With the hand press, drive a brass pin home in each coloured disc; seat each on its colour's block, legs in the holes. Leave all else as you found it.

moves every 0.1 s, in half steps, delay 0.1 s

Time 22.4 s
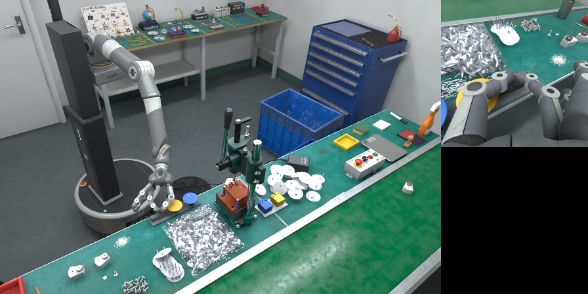C538 R439781498506544410400496492000t500487676i530610668m500510678r470610668e410670613

R503476503
R511478517e506472505
R520484534
R528494546
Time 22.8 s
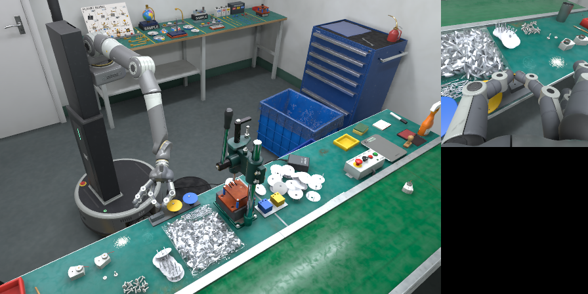C538 R442776502506544410400497492000t500487676i530610668m500510678r470610668e412665614

R535500554
R534504552
R527506540
R513508521
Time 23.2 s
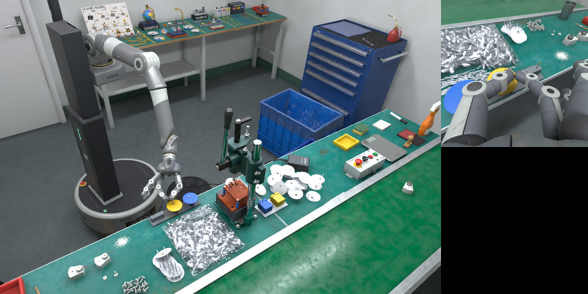C538 R449777513506544410400497492000t500487676i530610668m500510678r470610668e417663620

R504510507
hold
hold
hold
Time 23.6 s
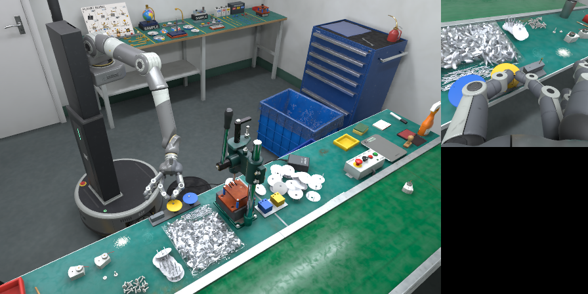C538 R450778514506544410400496492000t500487676i530610668m500510678r470610668e417664621

hold
R501500502
R502502506
R502502506
R499502504
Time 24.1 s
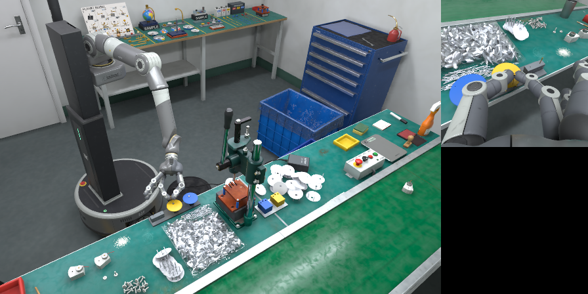C538 R450778514506544410400496492000t500487676i530610668m500510678r470610668e418665621

R499502502
R501502502
R500502500
hold
